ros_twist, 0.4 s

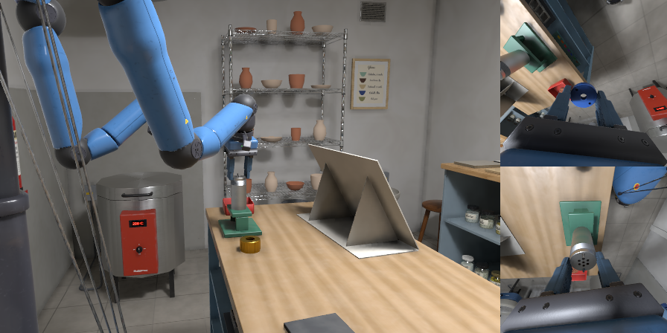R 547 -31 186, 10 23 -97, -92 40 0, 46. L 467 184 227, 28 -2 -96, -20 98 -8, 46. Base. Camera -271 -897 414, 70 70 -17, 70 -71 -1

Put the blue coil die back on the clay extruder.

right_twist: {linear: {x: 0.001, y: 0.000, z: -0.002}, angular: {x: 0.00, y: 0.00, z: 0.00}}
right_gripper: {position: 0.065}
left_twist: {linear: {x: 0.000, y: 0.000, z: 0.000}, angular: {x: 0.00, y: 0.00, z: 0.00}}
left_gripper: {position: 0.036}
cmd_vel: {linear: {x: 0.000, y: 0.000}, angular: {z: 0.000}}
